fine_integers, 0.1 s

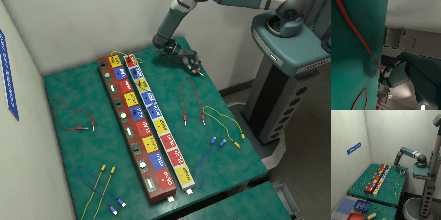R 336 -166 34, -16 79 -59, -98 -20 0, 2, tips 15 35 124, 16 59 125, 6 44 67. Base. Camera 879 729 1226, -21 -51 -83, -92 38 0
33607,-16584,3366,-18473,15079,9357,158,1550,3496,12396,1565,5922,12531,642,4385,6700,0,0,0

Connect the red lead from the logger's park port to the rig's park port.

33570,-16556,3667,-18464,15071,9394,0,1615,4444,12115,1747,4937,12237,642,4385,6400,-5,0,-1
